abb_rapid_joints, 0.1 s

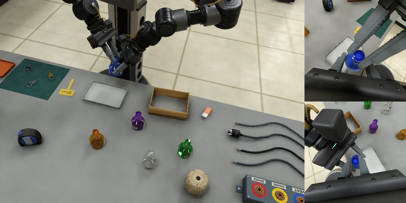R joints 88 -16 -79 74 -65 -6 -91, 455 268 976, 2 57 -82, 100 -4 0, 21. L joints 90 73 -103 134 -38 -13 -88, 456 267 921, 44 -52 -74, -77 -64 0, 54. Torso joints 691. Camera 1121 701 1613, -62 -23 -75, -43 90 8
T_ROB_R: MoveAbsJ [87.9,-16.2,-78.9,74.4,-65.4,-6.0,-90.5], vmax, fine, tool0;
T_ROB_R: g_MoveTo 20.6;
T_ROB_L: MoveAbsJ [90.5,72.7,-102.7,134.0,-37.8,-13.5,-87.9], vmax, fine, tool0;
T_ROB_L: g_MoveTo 54.1;
Set_torso [691.1];

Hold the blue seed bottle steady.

T_ROB_R: MoveAbsJ [87.9,-16.2,-79.0,74.4,-65.5,-6.1,-90.5], vmax, fine, tool0;
T_ROB_R: g_MoveTo 35.6;
T_ROB_L: MoveAbsJ [90.5,72.8,-102.7,134.1,-37.7,-13.4,-88.1], vmax, fine, tool0;
T_ROB_L: g_MoveTo 44.2;
